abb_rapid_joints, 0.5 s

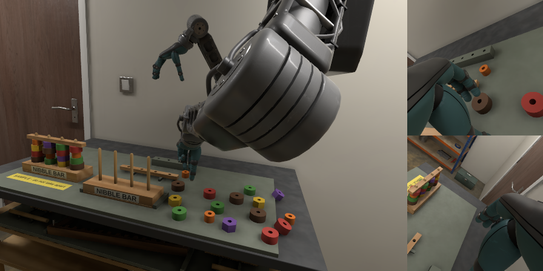R joints 33 24 -28 129 21 -112 39, 483 -147 403, 0 0 -100, 100 0 0, 96, tips 15 -12 123, 21 106 124, 4 106 125, -13 107 122. L joints 11 54 -63 126 27 -38 9, 298 77 118, 4 -8 -100, -50 86 -9, 58, tips 15 -10 125, 24 -83 126, 6 -83 125, -10 -40 66. Torso joints 731. Base. Camera 94 735 400, 24 -94 -23, -96 -26 7
T_ROB_R: MoveAbsJ [32.9,24.2,-28.0,128.5,20.7,-111.5,39.4], vmax, fine, tool0;
T_ROB_R: g_MoveTo 96.0;
T_ROB_R: Set_thumb [14.9,-12.0,123.1];
T_ROB_R: Set_index [21.1,105.6,124.2];
T_ROB_R: Set_middle [3.9,106.3,125.3];
T_ROB_R: Set_ring [-12.6,106.7,121.6];
T_ROB_L: MoveAbsJ [10.8,54.1,-62.9,125.7,26.6,-38.2,8.9], vmax, fine, tool0;
T_ROB_L: g_MoveTo 57.6;
T_ROB_L: Set_thumb [14.8,-10.2,124.5];
T_ROB_L: Set_index [24.1,-82.6,125.8];
T_ROB_L: Set_middle [6.1,-83.1,125.4];
T_ROB_L: Set_ring [-10.2,-40.1,66.1];
Set_torso [730.6];
Set_base [0.0,0.0,0.0];

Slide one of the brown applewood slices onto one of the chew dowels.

T_ROB_R: MoveAbsJ [32.9,24.3,-28.0,128.6,20.7,-111.5,39.4], vmax, fine, tool0;
T_ROB_L: MoveAbsJ [-0.2,43.1,-69.7,126.8,4.7,-53.9,17.1], vmax, fine, tool0;
T_ROB_L: g_MoveTo 57.7;
T_ROB_L: Set_index [24.1,-82.8,125.8];
T_ROB_L: Set_middle [6.1,-83.5,125.4];
T_ROB_L: Set_ring [-10.2,-40.1,66.2];
Set_base [0.2,0.0,0.0];
